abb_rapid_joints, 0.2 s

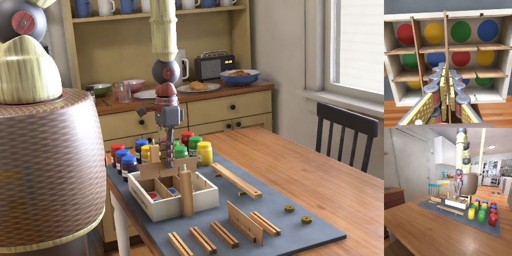R joints -18 40 21 121 17 1 -10, 388 121 132, -5 -1 -100, 19 -98 0, 2. Torso joints 404. Camera 224 -1235 608, 17 95 -26, 98 -20 -7
MoveAbsJ [-18.3,39.8,20.7,121.4,17.1,1.0,-9.7], vmax, fine, tool0;
g_MoveTo 1.9;
Set_torso [404.0];

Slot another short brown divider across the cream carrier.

MoveAbsJ [-18.2,37.3,26.0,117.9,18.9,1.4,-11.5], vmax, fine, tool0;
g_MoveTo 0.0;
